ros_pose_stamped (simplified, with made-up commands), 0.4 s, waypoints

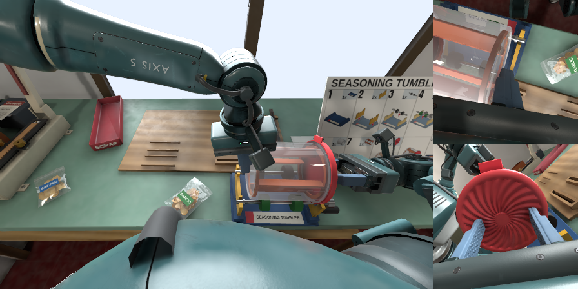R 256 -308 146, 29 96 1, 83 -24 -50, 70. L 302 -138 159, -5 -15 -99, 26 95 -16, 0. Base. Head -15 48. Camera 106 -20 479, 65 -17 -74, -26 -97 0
right_pose: {position: {x: 0.2564, y: -0.3078, z: 0.1461}, orientation: {x: -0.655, y: -0.259, z: -0.439, w: 0.558}}
right_gripper: {position: 0.0697}
left_pose: {position: {x: 0.3022, y: -0.1384, z: 0.1595}, orientation: {x: -0.133, y: -0.988, z: 0.080, w: 0.013}}
left_gripper: {position: 0.0000}
base: {forward: 0.0000, left: 0.0000, turn_left: 0.000}
head: {pan: -0.261, tilt: 0.839}

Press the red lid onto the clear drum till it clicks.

right_pose: {position: {x: 0.2549, y: -0.2994, z: 0.1536}, orientation: {x: -0.690, y: -0.129, z: -0.316, w: 0.639}}
left_pose: {position: {x: 0.2960, y: -0.1515, z: 0.1659}, orientation: {x: -0.137, y: -0.985, z: 0.105, w: 0.016}}
